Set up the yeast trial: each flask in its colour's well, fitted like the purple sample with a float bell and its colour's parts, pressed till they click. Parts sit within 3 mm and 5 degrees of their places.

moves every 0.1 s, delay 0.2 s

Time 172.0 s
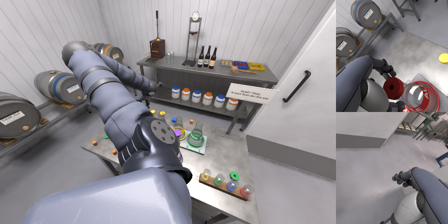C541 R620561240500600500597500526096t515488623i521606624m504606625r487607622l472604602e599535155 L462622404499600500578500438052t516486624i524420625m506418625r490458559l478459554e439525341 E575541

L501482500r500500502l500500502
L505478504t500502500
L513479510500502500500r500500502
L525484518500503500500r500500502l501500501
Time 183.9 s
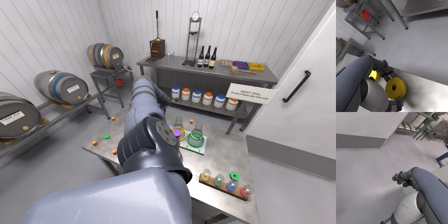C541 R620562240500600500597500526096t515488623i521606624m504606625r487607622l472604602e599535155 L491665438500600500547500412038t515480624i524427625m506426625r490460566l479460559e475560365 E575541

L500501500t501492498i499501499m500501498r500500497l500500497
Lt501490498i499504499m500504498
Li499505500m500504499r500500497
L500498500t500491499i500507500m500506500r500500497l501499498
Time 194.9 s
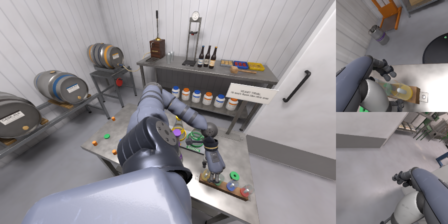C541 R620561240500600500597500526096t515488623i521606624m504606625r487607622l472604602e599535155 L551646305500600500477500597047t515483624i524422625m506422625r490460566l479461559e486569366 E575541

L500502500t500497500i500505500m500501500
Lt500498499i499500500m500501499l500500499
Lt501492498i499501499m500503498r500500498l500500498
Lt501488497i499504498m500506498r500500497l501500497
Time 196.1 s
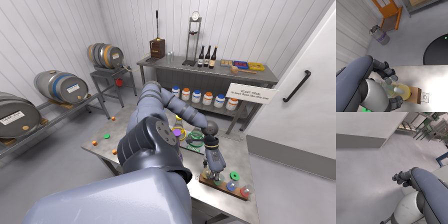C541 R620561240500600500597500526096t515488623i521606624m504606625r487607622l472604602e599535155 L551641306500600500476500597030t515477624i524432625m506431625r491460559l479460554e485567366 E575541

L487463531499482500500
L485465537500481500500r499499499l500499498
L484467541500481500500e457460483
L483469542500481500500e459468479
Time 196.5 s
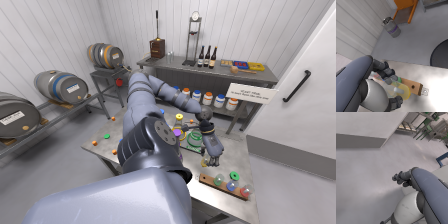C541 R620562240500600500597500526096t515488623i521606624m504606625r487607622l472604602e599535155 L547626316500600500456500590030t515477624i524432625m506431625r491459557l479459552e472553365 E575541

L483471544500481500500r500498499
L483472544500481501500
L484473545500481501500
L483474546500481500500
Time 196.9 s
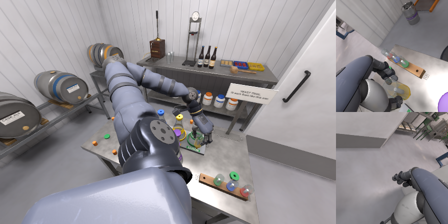C541 R620562240500600500597500526096t515488623i521606624m504606625r487607622l472604602e599535155 L540613334500600500433500574030t515477624i524432625m506431625r490457556l478459551e455538357 E575541

L482475546500482500500
L482475546501482501500
L481476546501481501500
L480477545500481500500
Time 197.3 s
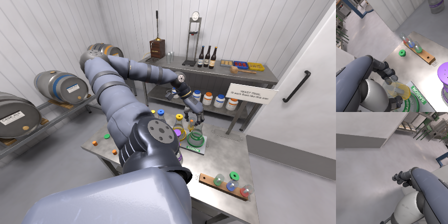C541 R620562240500600500597500526096t515488623i521606624m504606625r487607622l472604602e599535155 L533602354500600499415500553030t515477624i524432625m506431625r490457556l478459551e443532347 E575541

L481480543500482500500
L482483538500484500500
L486489528500488501500
L491495518501493501500
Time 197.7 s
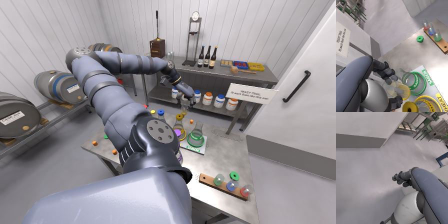C541 R620562240500600500597500526096t515488623i521606624m504606625r487607622l472604602e599535155 L525593373500600500404500528030t515477624i524432625m506431625r490457556l478459551e438529342 E575541

L496499509501497500500e501496499
hold
hold
hold
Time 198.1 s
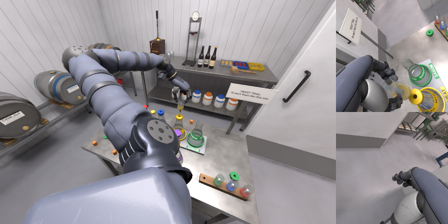C541 R620562240500600500597500526096t515488623i521606624m504606625r487607622l472604602e599535155 L522591380500600500402500519030t515477624i524432625m506431625r490457556l478459551e437528340 E575541

L500506499t502486497i499506499
L499512498
L500515498
L500515499t501487497
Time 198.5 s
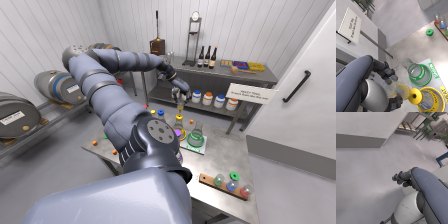C541 R620562240500600500597500526096t515488623i521606624m504606625r487607622l472604602e599535155 L521592379500600500402500519030t515477624i524432625m506431625r490457556l478459551e437527340 E575541

L500513500
L500511500t500489498i499505499
L500511500m500506499
L500512500t501485496i499507498m499508498l500500501
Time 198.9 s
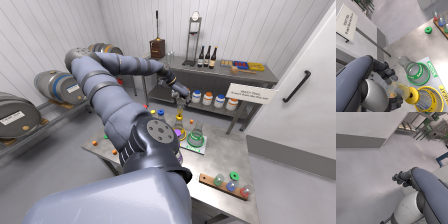C541 R620562240500600500597500526096t515488623i521606624m504606625r487607622l472604602e599535155 L521598379500600500402500519030t516476624i524432626m506431625r490457556l478459551e438529341 E575541

L500511500t503471491i499514496m499514495r500501501
L500510500t505458481i498521492m499521490
L500509500t505458481i497521492
L499508500t505457480i496522492m499523490r500499499
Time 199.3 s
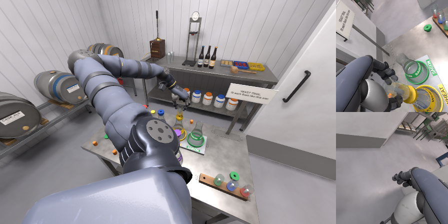C541 R620562240500600500597500526096t515488623i521606624m504606625r487607622l472604602e599535155 L521603379500600500402500519028t516475624i524433625m506431626r490457556l478459551e438531342 E575541

L499508500
L499512501l500500499
L500515502
L499518502
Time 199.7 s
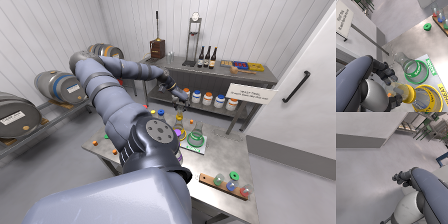C541 R620562240500600500597500526096t515488623i521606624m504606625r487607622l472604602e599536155 L521605380501600500402500519027t516475624i523433625m504432625r490457556l478459552e438532344 E575541

L499519502
L499519502
hold
L499517503
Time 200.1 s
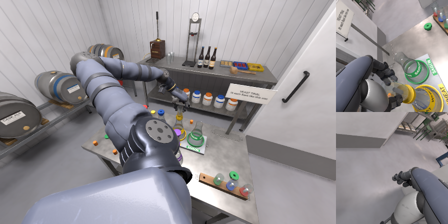C541 R620562240500600501597500526096t515488623i521606624m504606625r487607622l472604602e599536156 L522606380501600501402501518027t516475624i523434625m504433624r490457556l478459551e439532345 E575541

L499513503
L499509502t503466487i499516495m502516494
L499505502t500488498i500506499m501506499
L499502501t500501500i500499500m499500500
Lt499502500i499498500m499498500
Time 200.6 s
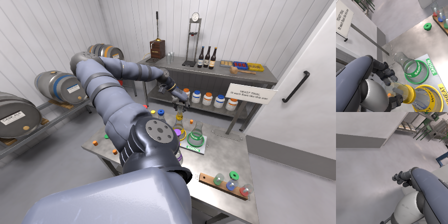C541 R620562240500600500597500526096t515488623i521606624m504606625r487607622l472604602e599536156 L522606380501600501402501519027t517475624i523434625m504433624r490457556l478459551e438532344 E575541

Lt499502499i499497500m499497500
Lt499503499i499496500m499496500
Lt499507499i500491500m501491500r500502504l501501504
Lt499505500i501492500m502493500r500501503l500501503
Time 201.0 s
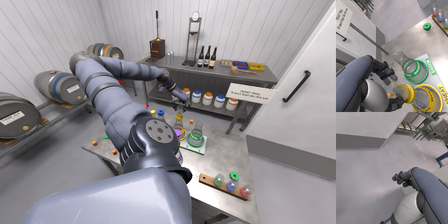C541 R620562240500600500597500526096t515488623i521606624m504606625r487607622l472604602e599535155 L521606379500600500402500519033t517479624i523431625m503430624r490457556l478459551e438532343 E575541

Lt499502501i501497501m503497501r500502507l501502505
L501498500r500501504l500501503
L501490500r500500504
L500482500r500500502l500500502
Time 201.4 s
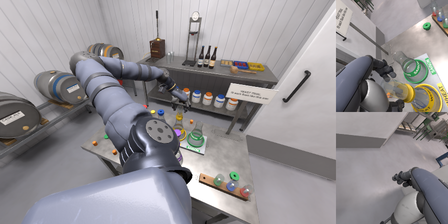C541 R620562240500600500597500526096t515488623i521606624m504606625r487607622l472604602e599535155 L521606379500600500402500519046t516484624i523423625m505423625r490459560l478460554e438532343 E575541

L500476500t500499500r500500502e498490494
L502474501500499500500i500501500r500501502l501500503
L509475507500497500500t500498500m500501500
L518478516500494500500
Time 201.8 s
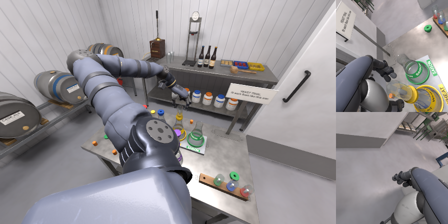C541 R620562240500600500597500526096t515488623i521606624m504606625r487607622l472604602e599535155 L521600379500600500402500519044t515483625i523424626m506424625r490459564l478461557e438530342 E575541

L527490526500493500500
L533504532500492500500
L535518533500493500500
L533527532500493500500
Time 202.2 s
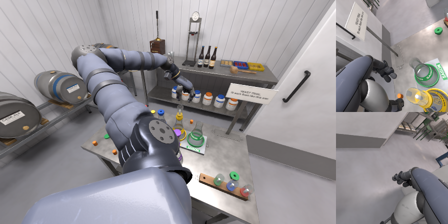C541 R620562240500600500597500526096t515488623i521606624m504606625r487607622l472604602e599535155 L528591386500600500401500512042t515482625i523425626m506425625r490460566l479461560e443528346 E575541

L530534530501494500500
L527538529501494500500
L524543526501495500500
L521546523501495500500
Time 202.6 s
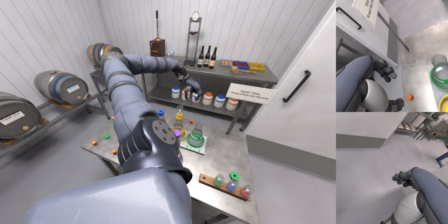C541 R620562240500600500597500526096t515488623i521606624m504606625r487607622l472604602e599535155 L542601399499600499400499501042t515482625i523425626m506425625r490460566l479461560e456537357 E575541

L516549520501495500500
L512551516501495500500
L508553512501495500500
L504554509501495500500
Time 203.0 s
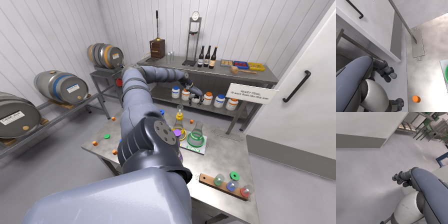C541 R620562240500600500597500526096t515488623i521606624m504606625r487607622l472604602e599535155 L551620409499600499400499494042t515482625i523425626m506425625r490460566l479461560e469549364 E575541

L500552506501495500500
L498547503501495499500
L497536501501496499500
L497524500501497500500
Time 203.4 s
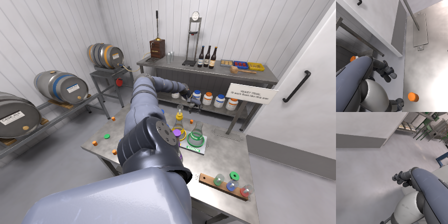C541 R620562240500600500597500526096t515488623i521606624m504606625r487607622l472604602e599535155 L554640413499600499401499487042t515482625i523425626m506425625r490460566l479461560e477559366 E575541

L498511499
L499503499500499500500
hold
hold
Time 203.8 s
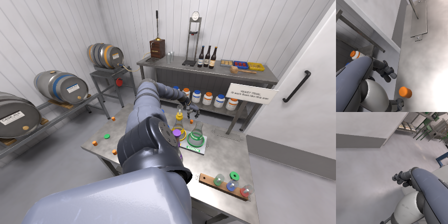C541 R620562240500600500597500526096t515488623i521606624m504606625r487607622l472604602e599535155 L553654414500600500402500482042t515482625i523425626m506425625r490460566l479461560e480564366 E575541

hold
hold
L501507500
L501515500i500502500
L500521500t500495499i500504499m500502499l500500499
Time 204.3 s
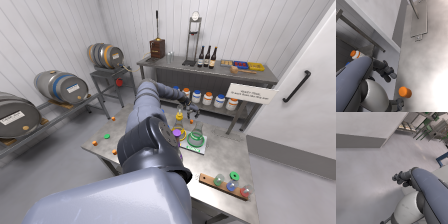C541 R620562240500600500597500526096t515488623i521606624m504606625r487607622l472604602e599535155 L553654414500600500402500482042t515482625i523425626m506425625r490460566l479461560e480564366 E575541

L500521500t500497500i500505500m500503500l500501500
L500517500t500489500i500512500m500511500
L500511500t499489500i500512500m500511500
Lt499490500i500507500m500511500
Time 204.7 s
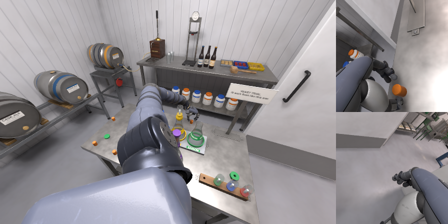C541 R620562240500600500597500526096t515488623i521606624m504606625r487607622l472604602e599535155 L553663414500600500402500482035t516478624i523430626m506427625r490460566l479461559e483570365 E575541

Lt500499500i500503500m500505500l500499500
Lt501499499i500503499m500499500
L500501500t501494498i500505498m500501499r500500499l500499499
Lt501489497i499506498m500503498r500500497l501500497
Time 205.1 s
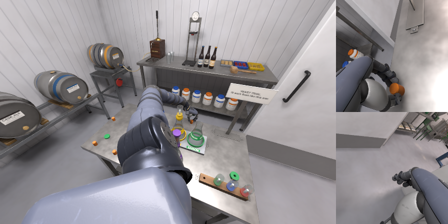C541 R620562240500600500597500526096t515488623i521606624m504606625r487607622l472604602e599535155 L553665414500600500402500482019t515472625i524438626m506437626r490460566l479461560e484572365 E575541

Lt501488497i499506498m500504498l501500497
L500498500i499507498m500504498r500500497
L500490499t502489497r500500497l500500498
L500478499l500500498
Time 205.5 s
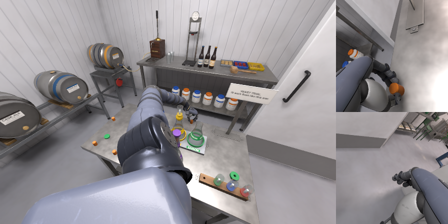C541 R620562240500600500597500526096t515488623i521606624m504606625r487607622l472604602e599535155 L553665414500600500402500482017t514470624i524439625m506438625r491460563l479461557e484572365 E575541

L502463497r500500497l500499498
L504452494
L505446492500501500500r500499497l500499498
L505444490
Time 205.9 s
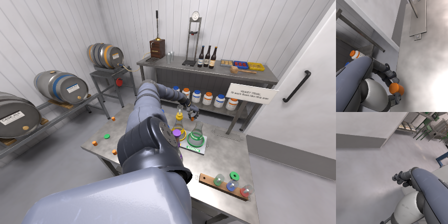C541 R620562239500600500597500526096t515488623i521606624m504606625r487607622l472604602e599535155 L554654413500600500402500482016t515470624i524439625m506438624r491460560l479460554e481566366 E575541

L503444488499501500500
L501444487499501500500r499499499l500499498
L498445485499502500500
L495446483500502500500
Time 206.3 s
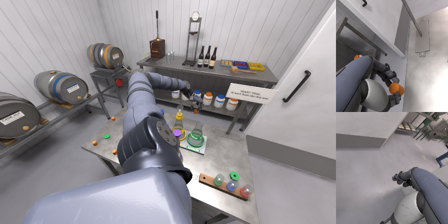C541 R620562240500600500597500526096t515488623i521606624m504606625r487607622l472604602e599535155 L555630408500600500401500483016t515470624i524439625m506438624r491459557l479459553e472553365 E575541

L489447481500502500500r500499499e475477488
L482450479499502500500e473476485
L474455476499503500500
L468461474499503500500
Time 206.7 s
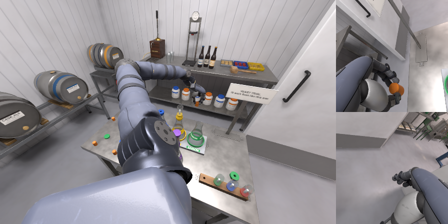C541 R620562240500600500597500526096t515488623i521606624m504606625r487607622l472604602e599535155 L553610402500600501401500485016t515470624i524439625m506438624r490458557l478458551e463542361 E575541

L463467473499503500500
L459473472499504500500
L457483472499504500500
L460492473500504500500
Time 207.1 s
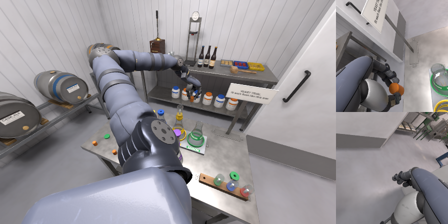C541 R620562240500600500597500526096t515488623i521606624m504606625r487607622l472604602e599535155 L540592392500600500401500489016t515470624i524439625m506438624r490458556l478458551e449531351 E575541

L470502480500504500500
L481508488499503500500
L492508495
L498504499
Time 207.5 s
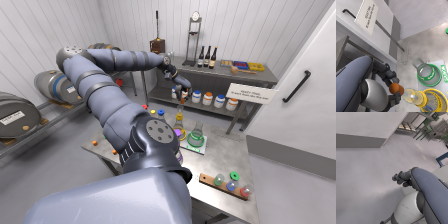C541 R620562240500600500597500526096t515488623i521606624m504606625r487607622l472604602e599535155 L523589380500600501400501495016t515470624i524439625m506438624r490458556l478458551e435527338 E575541

hold
hold
Lt503489497i498508498r500499500
hold
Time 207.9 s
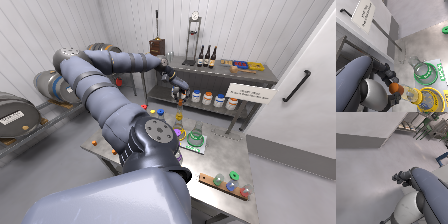C541 R620562240500600500597500526096t515488623i521606624m504606625r487607622l472604602e599535155 L521590379500600500400500496016t515470624i524439625m506438624r490458556l478458551e433528337 E575541

L500503500
L500509500500500501500
L500513499
L500514499
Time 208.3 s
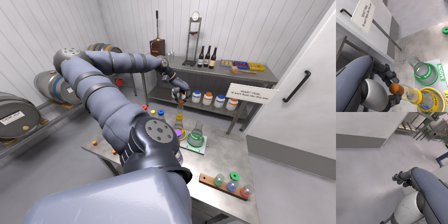C541 R620562240500600500597500526096t515488623i521606624m504606625r487607622l472604602e599535155 L521591379500600500400500496016t516470624i524439626m506438624r490457556l478458551e434528337 E575541

L500511500501500500500
L500507500
L500503499t501495499i499504499m500502500
L500501499t499500500i500501500m500501500
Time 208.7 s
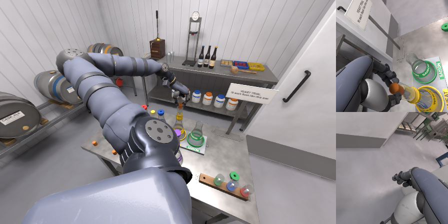C541 R620562240500600500597500526096t515488623i521606624m504606625r487607622l472604602e599535155 L521596379499600500400499496016t516470624i524439626m506438624r490457556l478458551e434529338 E575541

Lt500502500i500499500m500498500
Lt500502500i500497500m500497500
hold
Lm500499500
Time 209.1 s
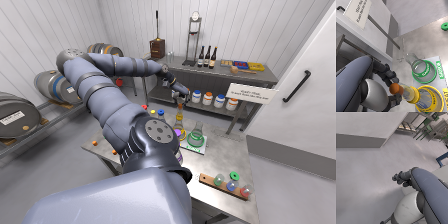C541 R620562240500600500597500526096t515488623i521606624m504606625r487607622l472604602e599535155 L521597379499600500400499496019t515472624i524438626m506437625r490457556l478458551e434529338 E575541

Li500497500r500501502l500501503
L500500500i500498499r500502506
Lt500501500i500497499m500498500r500501505l501502506
hold
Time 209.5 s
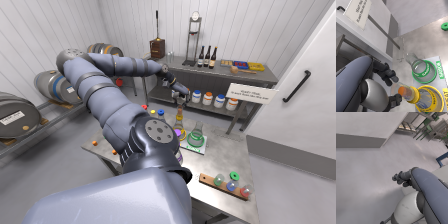C541 R620562240500600500597500526096t515488623i521606624m504606625r487607622l472604602e599535155 L521597379499600500400499496023t515473624i524434626m506435625r490458557l478459552e434529338 E575541

Lt500505500i500495500m500494500r500500502l500500503
Lr500500502l500500502
Ll500500502
Lm500499501r500500502
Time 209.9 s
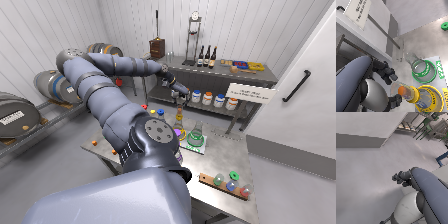C541 R620562240500600500597500526096t515488623i521606624m504606625r487607622l472604602e599535155 L521597379499600500400499496030t515475624i524430625m506431625r490459562l478460557e434529338 E575541

hold
hold
Lr500501501
hold
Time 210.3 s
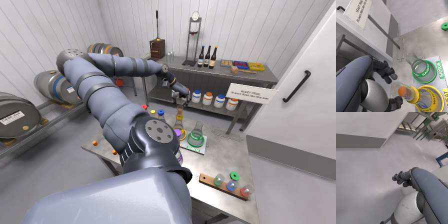C541 R620562240500600500597500526096t515488623i521606624m504606625r487607622l472604602e599535155 L521597379499600500400499496034t515477624i524428625m506429626r490459565l478460559e434529338 E575541

L499496501t500509500i500492500m500492500r500501501
L498490503499500499500t500511500i500489500m500489500
L495487509499496499500
L490489517500491500500i500496500
L486493524500486500500e500490495
L483497530500483500500e501489496
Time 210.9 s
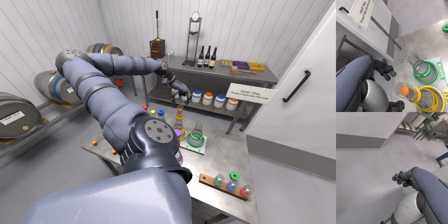C541 R620562240500600500597500526096t515488623i521606624m504606625r487607622l472604602e599535155 L520594381500600500400500494053t515487624i524419625m506419626r490460566l479460559e433529337 E575541

L481501534500481500500
L480505536500481500500
L480508536500481500500
L480511536501481500500
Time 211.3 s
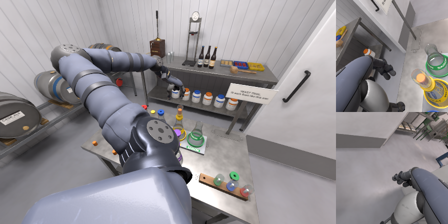C541 R620562240500600500597500526096t515488623i521606624m504606625r487607622l472604602e599535155 L514592393500600499404500470055t515488624i524418625m506418626r490460566l479460559e434526336 E575541

L480513535501481501500
L480516534500482501500
L481519534500482500500e514497512
L481522534501481500500e516498514
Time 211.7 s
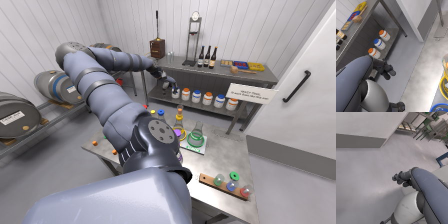C541 R620562240500600500597500526096t515488623i521606624m504606625r487607622l472604602e599535155 L505597409500600499417500445055t515488624i524418625m506418626r490460566l479460559e437525338 E575541

L481524533501481501500e517500515
L482525532501481500500e518503516
L482526530500481500500
L482527529500481500500
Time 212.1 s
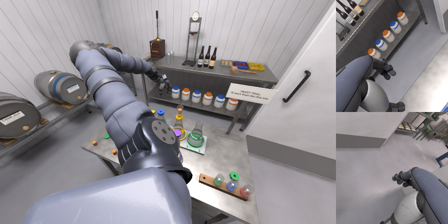C541 R620562240500600500597500526096t515488623i521606624m504606625r487607622l472604602e599535155 L497606423500600499435500424055t515488624i524418625m506418626r490460566l479460559e443525344 E575541

L483528528501481501500
L483529526501481501500
L483529524501481500500
L483528523500481500500
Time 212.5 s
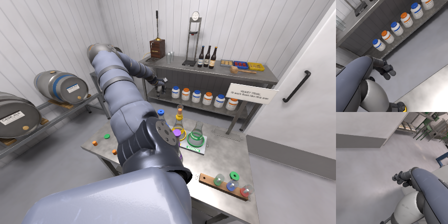C541 R620562240500600500597500526096t515488623i521606624m504606625r487607622l472604602e599535155 L490617436501600499458500409055t515488624i524418625m506418626r490460566l479460559e452528352 E575541

L484527521500481501500
L485527518500481501500
L485526514500482501500
L485524511501482500500
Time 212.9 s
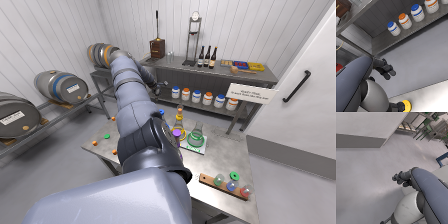C541 R620562240500600500597500526096t515488623i521606624m504606625r487607622l472604602e599535155 L483629446501600499485499401055t515488624i524418625m506418626r490460566l479460559e463535359 E575541

L485522508501481500500
L486520504500481500500
L487518500500482500500
L488517497501482500500
